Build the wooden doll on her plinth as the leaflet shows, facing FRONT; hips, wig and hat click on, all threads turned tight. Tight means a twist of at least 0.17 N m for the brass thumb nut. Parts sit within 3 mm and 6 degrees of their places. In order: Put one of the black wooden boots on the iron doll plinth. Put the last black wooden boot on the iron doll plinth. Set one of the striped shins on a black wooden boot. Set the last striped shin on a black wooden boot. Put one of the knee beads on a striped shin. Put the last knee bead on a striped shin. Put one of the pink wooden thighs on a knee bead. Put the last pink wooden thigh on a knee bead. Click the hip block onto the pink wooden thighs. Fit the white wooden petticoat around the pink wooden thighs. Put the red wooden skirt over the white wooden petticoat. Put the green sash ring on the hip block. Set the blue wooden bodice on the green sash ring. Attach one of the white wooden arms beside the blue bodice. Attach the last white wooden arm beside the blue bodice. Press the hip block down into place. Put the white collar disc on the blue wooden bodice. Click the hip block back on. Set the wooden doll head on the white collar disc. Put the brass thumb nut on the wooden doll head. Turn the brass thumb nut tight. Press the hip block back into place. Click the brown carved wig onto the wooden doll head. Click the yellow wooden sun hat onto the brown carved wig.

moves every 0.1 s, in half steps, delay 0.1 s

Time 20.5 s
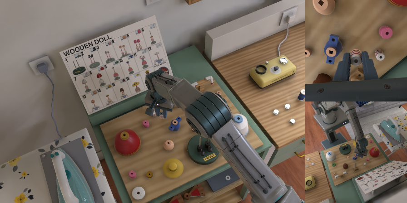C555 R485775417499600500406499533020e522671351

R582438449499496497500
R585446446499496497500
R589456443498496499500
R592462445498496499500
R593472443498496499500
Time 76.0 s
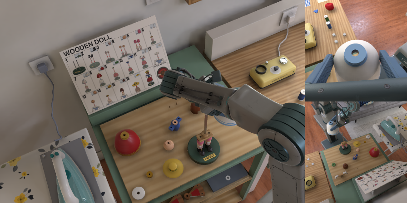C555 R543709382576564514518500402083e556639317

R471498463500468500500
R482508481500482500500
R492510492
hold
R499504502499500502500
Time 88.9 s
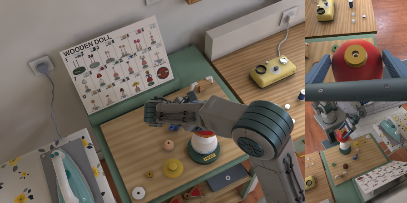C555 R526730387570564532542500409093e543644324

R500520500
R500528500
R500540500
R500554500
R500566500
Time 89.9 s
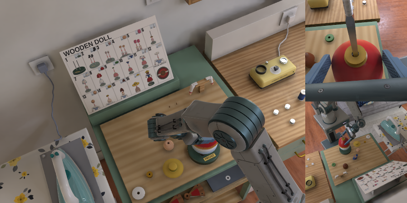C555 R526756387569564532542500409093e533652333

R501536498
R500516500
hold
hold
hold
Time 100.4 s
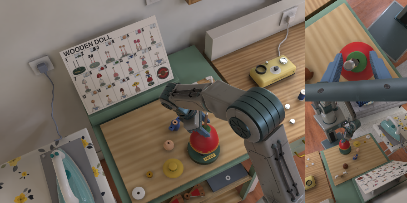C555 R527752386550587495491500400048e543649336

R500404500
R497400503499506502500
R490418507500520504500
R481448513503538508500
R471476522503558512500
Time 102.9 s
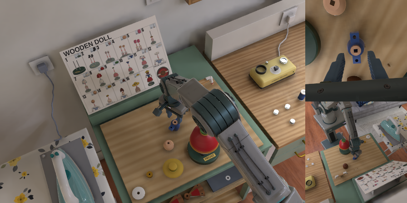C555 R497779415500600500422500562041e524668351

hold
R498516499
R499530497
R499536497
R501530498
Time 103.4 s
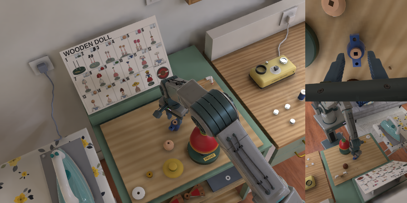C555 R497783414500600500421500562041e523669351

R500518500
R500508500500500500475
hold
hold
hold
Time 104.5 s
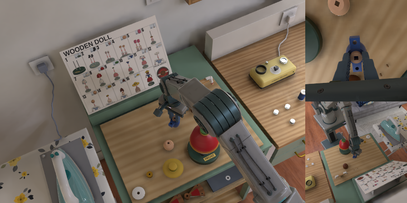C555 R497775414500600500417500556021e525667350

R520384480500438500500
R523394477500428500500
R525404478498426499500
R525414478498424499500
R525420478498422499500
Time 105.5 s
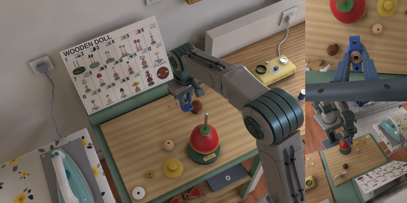C555 R508732403500600500417500444021e550645332

R526446476500424500500
R523450477498422499500
R525452478498422499500
R525452478500422500500
R523456477500422500500
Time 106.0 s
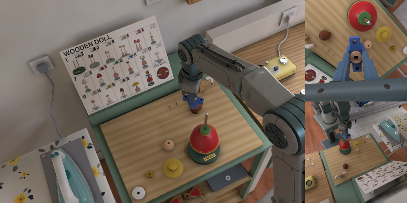C555 R514718397500600500470500405021e558640324

R523460477500424500500
R522468479498428499500
R519478482498442499500
R514488489500458500500
R508498492500476500500
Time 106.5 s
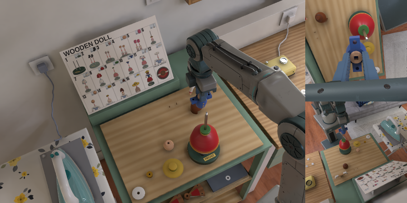C555 R520709392500600500535500406021e564638317

R504502495500488500500
R501504498
R500502500500498500500
hold
hold
R514506484
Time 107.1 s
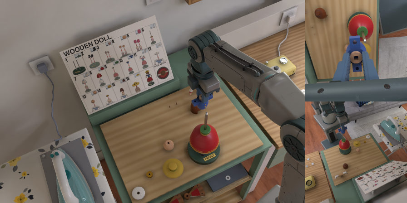C555 R521709391500600500543500410021e565637316

R524512471
R521520472
R510524487
R501526498
R501522498
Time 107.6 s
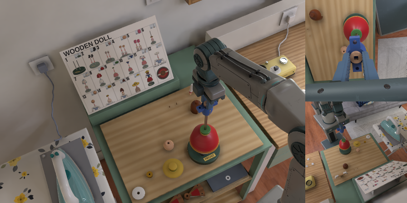C555 R524713387500600501543500410021e567637312

R501520498
R500522500
R500534500
R500546500
R500560500
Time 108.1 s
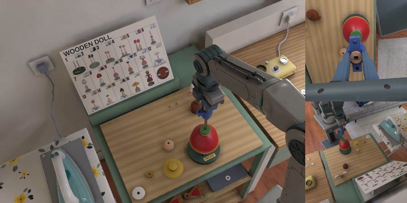C555 R525719386500600500543500410021e566637313

R500568500
R501572498
R501570498
R500554500
R500536500
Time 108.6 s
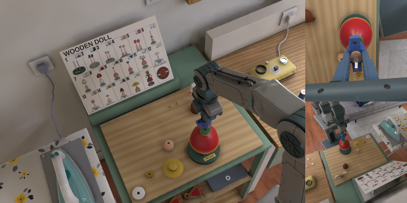C555 R525736386500600501543500410021e563638319

R501518498
hold
hold
hold
R500498500497500501511
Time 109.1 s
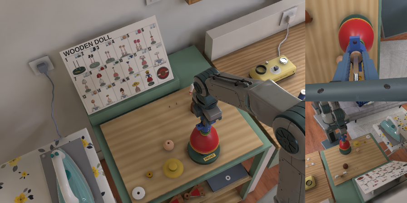C555 R525741386500600501543501410021e562639321

hold
hold
hold
R500488500
R500468500
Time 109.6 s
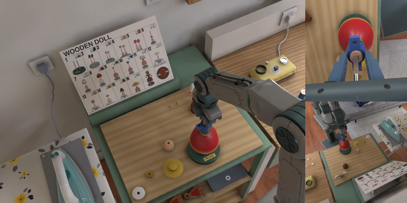C555 R525741386500600500543500410032e562639321

R500438500
R500412500
R502408510
R504424526
R509454554
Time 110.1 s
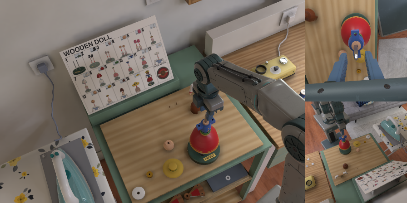C555 R525725387499600500543500410032e565637315

R512484586
R514508607
R515526614
R515534609
R517542608
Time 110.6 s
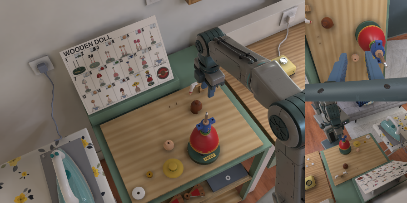C555 R527721408500600499543499410032e561642330

R516548608
R515554605
R514558601
R513564598
R514568596
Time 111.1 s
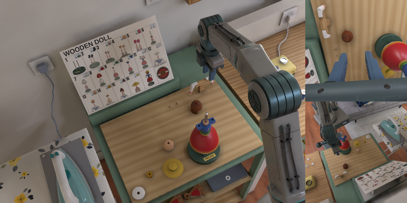C555 R531733434500600499543499410032e557654353

R511574593
R512580586
R511586579
R509592569
R508600556
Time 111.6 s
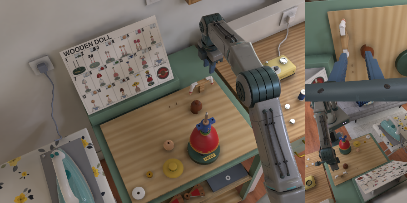C555 R535751456500600499543499410032e555675374

R504592539
R502572521
R499542508
R499520502
R500504500
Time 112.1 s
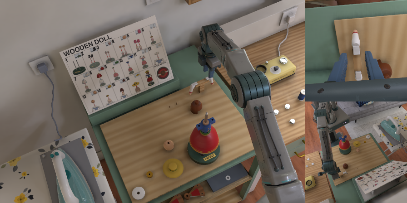C555 R536770465500600499543499410032e555690383

hold
hold
R500514500
R501528498500502500500
R499536497
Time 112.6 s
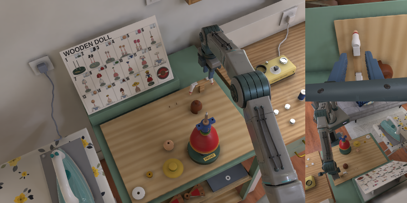C555 R536772465500600500543500410032e555691383

R501530498
R500518500
hold
hold
R500498500500500500477
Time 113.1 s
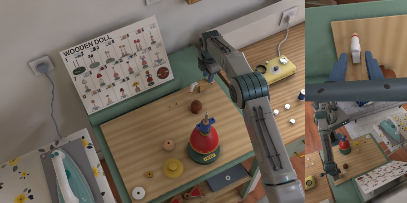C555 R536778465500600500542500409032e555693384

hold
R500500500
hold
R500498500
R500480500500500500495
R498456499
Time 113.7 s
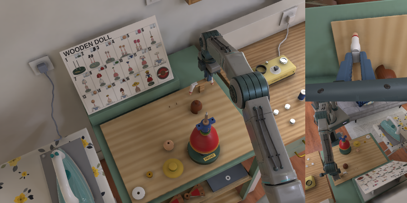C555 R536778465500600500542500409013e555693384

R500420496
R499404488
R499394478
R497396463
R495402447
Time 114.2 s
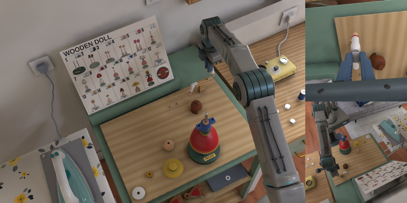C555 R536757462500600500542500409013e555683379

R494410434
R494420421e498414425
R493428412
R492440405
R494448401
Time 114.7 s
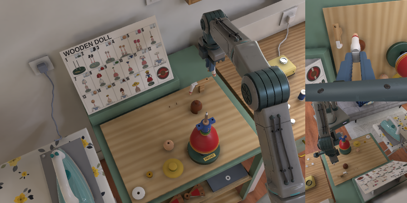C555 R534736443500600500542500409013e556662362

R493460396
R491468391
R492478389
R492486389
R492498394
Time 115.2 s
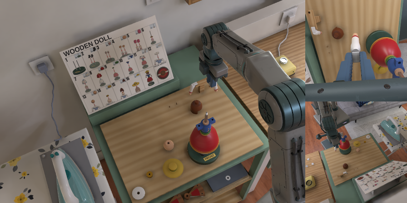C555 R532728417500600500542500409013e560646340

R491508402
R493518427
R497522453
R499520478
R500514491500500500500
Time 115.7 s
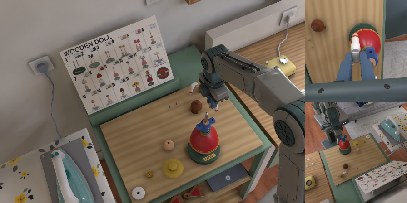C555 R531731398500600500542500409013e563639324

hold
R500504500
hold
hold
hold
R504500486502500496500
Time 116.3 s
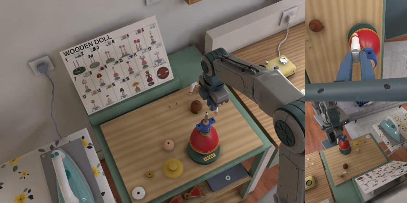C555 R531733397500600500542500409013e563639324

R506502472505500494500
R507510464507500490500
R506518466506500492500
R504520480502500495500
R501516492
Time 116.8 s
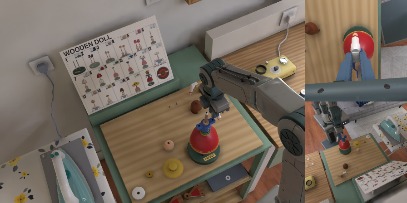C555 R532735390505600504542501409013e564638319

hold
hold
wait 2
R500502500
R501504498
R501506498
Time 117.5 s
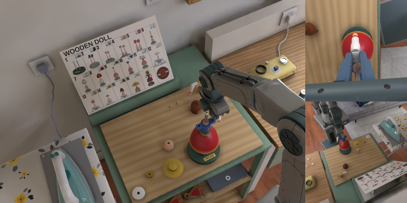C555 R532737390506600504542501409013e564638319

R500506500501498498500
R500506500
R498506499500500500500
R500508500
R500510500
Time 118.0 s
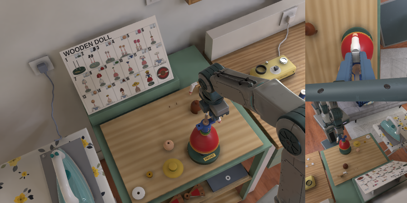C555 R532739390506600504543501409013e564638319

R500512500
R500510500
hold
hold
R501500498
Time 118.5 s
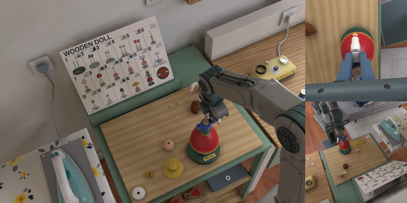C555 R532741390506600504542501409013e563639320

hold
hold
R500500500500500500510
hold
hold
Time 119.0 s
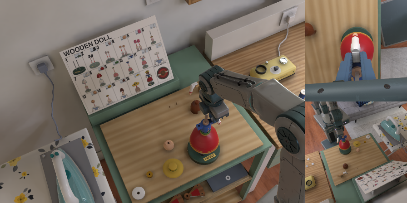C555 R532741390506600504542501409023e563638320

hold
R499490502500502500500
R499472506500506500500
R497462516500520500500
R495466531500542500500
R493480545500560500500
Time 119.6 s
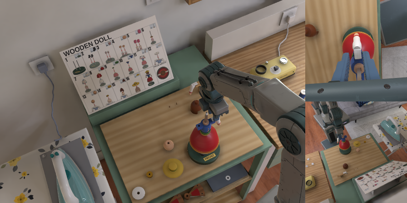C555 R532738391506600504540501408023e564638320

R492490553501570503500
R491498555501574503500
R491504555499574502500
R490508557500574500509
R492512558502574501500
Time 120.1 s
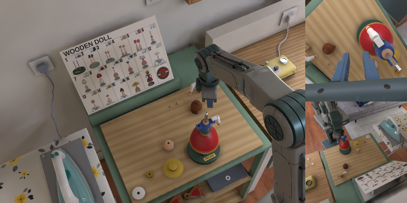C555 R530734402506600500485501401023e559642330

R491514555502574501500
R491516555502576501500
R490518557502576501500
R490518557504574502500
R491520555504574502500
